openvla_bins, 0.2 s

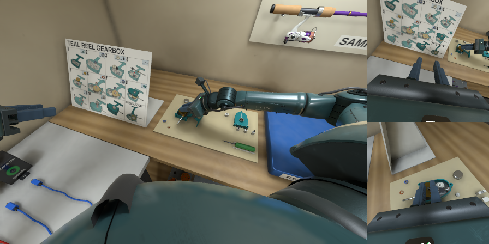R 1 -62 615, -69 8 72, 51 -65 56, 13. L -340 -28 335, 22 -22 95, 96 20 -18, 30. Base. Head -20 49. Camera 475, 0 -66 -75

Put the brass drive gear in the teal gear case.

128 126 126 128 128 128 48 128 128 128 128 128 128 70 128 128 128 128 128
